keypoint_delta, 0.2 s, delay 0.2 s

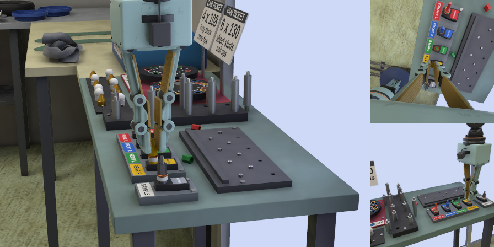R -57 338 1012, 0 100 0, 94 0 33, 13. Camera 1208, 0 29 96, 100 0 0

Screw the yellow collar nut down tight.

R500501499487500519510500482
